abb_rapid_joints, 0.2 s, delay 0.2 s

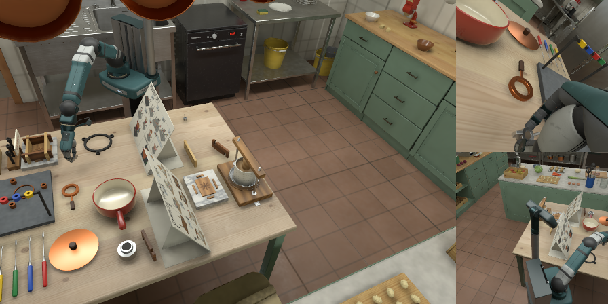R joints -27 48 73 22 0, 693 336 75, 0 0 -100, 89 45 0, 7, tips 16 31 124, 15 62 125, 7 44 64. Torso joints 551. Base. Camera 1289 1474 1201, -65 -34 -68, -52 85 8
MoveAbsJ [-26.8,48.3,72.6,22.0,0.0], vmax, fine, tool0;
g_MoveTo 7.2;
Set_thumb [15.6,31.0,124.0];
Set_index [15.3,62.5,125.1];
Set_middle [6.5,43.8,64.1];
Set_torso [551.0];
Set_base [0.0,0.0,0.0];

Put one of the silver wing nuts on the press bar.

MoveAbsJ [-31.0,36.0,79.6,27.5,-0.1], vmax, fine, tool0;
g_MoveTo 0.0;
Set_thumb [15.6,39.3,121.4];
Set_index [16.3,53.8,122.6];
Set_middle [6.5,44.8,62.4];
Set_base [-0.1,0.0,0.0];
